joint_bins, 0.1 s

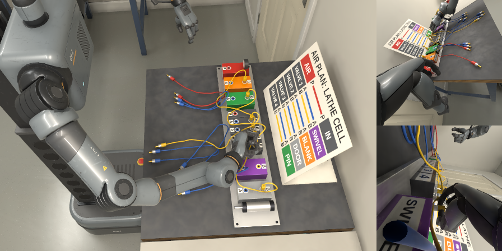R joints 33 46 -66 72 22 27 -29, 675 -144 70, 88 23 -42, -12 95 27, 0, tips 14 39 105, 25 60 107, 6 45 64, -13 42 57. L joints 29 104 -57 120 122 -29 -53, 437 355 125, 1 1 -100, -57 82 0, 39, tips 17 -8 116, 27 -84 117, 6 -44 75, -13 -40 66. Torso joints 723. Base. Camera 451 -737 1137, -2 54 -84, 100 -4 -5

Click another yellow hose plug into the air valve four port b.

128 128 128 128 128 128 128 0 128 128 128 128 128 128 128 128 128 128 128 128 128 128 128 128 128 128 128 106 128 128 128 128 128 128 128 128 128 128 128 128 128 128 128 128
